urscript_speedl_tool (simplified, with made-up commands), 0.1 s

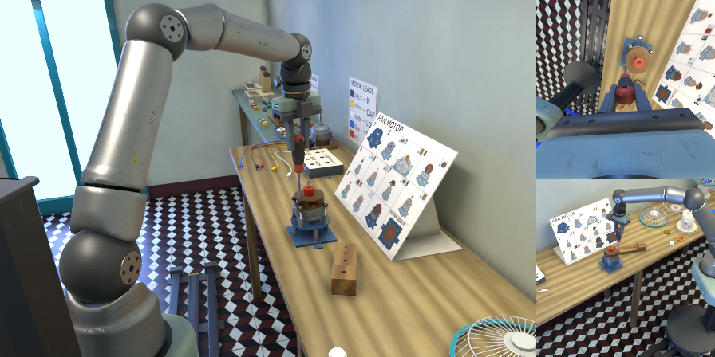R 52 333 1029, -1 100 0, 87 1 49, 29. Base. Camera 610, -2 38 93, 100 7 0

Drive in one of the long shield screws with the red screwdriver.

speedl(in_tool([-0.009, 0.002, -0.010, 0.02, 0.00, 1.28]), a=5)
rq_move(207)
set_base([0.000, 0.000, 0.00])
